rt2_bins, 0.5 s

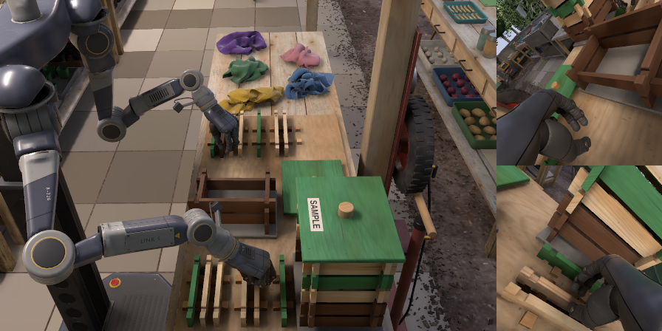R 553 -307 73, 4 0 -100, 100 2 4, 15, tips 15 32 125, 24 62 125, 7 62 125, -10 40 66, -21 39 60. L 440 176 115, 6 -4 -100, -82 57 -8, 15, tips 15 -32 125, 23 -62 125, 6 -62 125, -10 -40 66, -21 -39 59. Base. Camera 597 -1029 1025, -5 77 -63, 100 4 -3

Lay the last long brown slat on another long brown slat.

0 128 128 128 128 128 128 216 128 128 128 128 128 128 128 128 128 128 128 128 128 128 128 117 206 112 126 128 199 215 128 128 128 128 128 128 128 128 128 128 128 128 128 128 128 128 128 128
